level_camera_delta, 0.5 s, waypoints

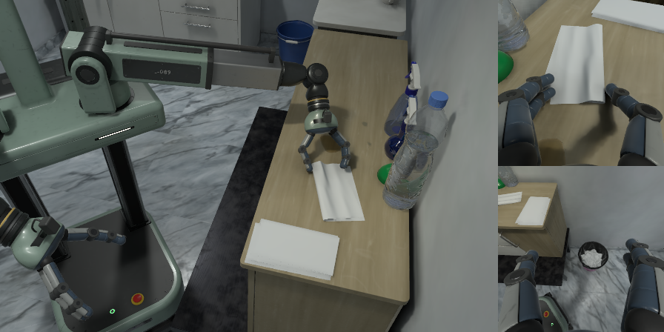R -255 648 374, 78 60 -16, -18 -3 -98, 126, tips 0 -75 146, 12 74 147, -12 74 147. L 213 799 792, 12 64 -76, -99 5 -11, 76, tips 0 46 145, 12 -47 147, -12 -47 147. Camera 1749, 0 71 70, 100 -1 0

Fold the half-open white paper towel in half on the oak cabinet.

R500500500 L506494502507500474490t500495500i500506500m500507500
